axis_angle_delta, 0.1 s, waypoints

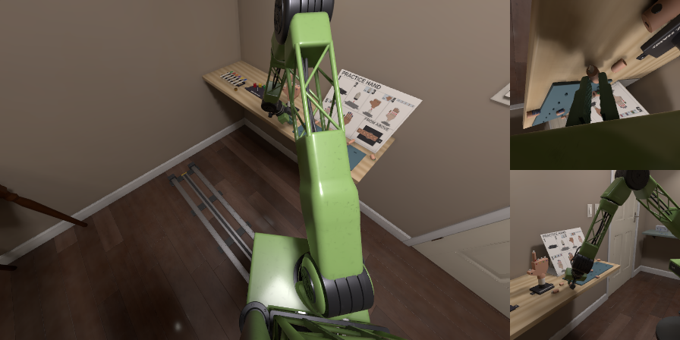R 895 75 24, 28 -61 -74, 96 16 23, 14. Base. Camera 12 203 725, 57 7 -82, 12 -99 0

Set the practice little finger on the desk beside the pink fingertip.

position: 0.0 0.0 -0.7; rotation: 0.73 -0.27 0.63 0.2; gripper: 0.0
base: 0.0 0.0 0.0
